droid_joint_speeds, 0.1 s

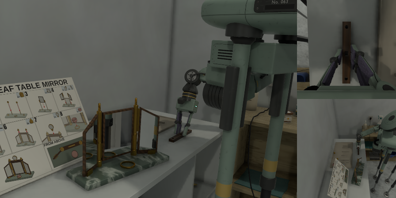R joints 98 106 -97 131 -62 70 -80, 505 -114 25, -10 33 -94, 96 28 0, 23. Torso joints 615. Base. Camera -332 839 428, 73 -65 -21, -66 -75 5

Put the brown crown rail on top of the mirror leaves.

[0.02, 0.07, 0.19, 0.01, 0.17, 0.09, 0.03, 0.90, 0.001, 0.000, 0.000, 0.00]
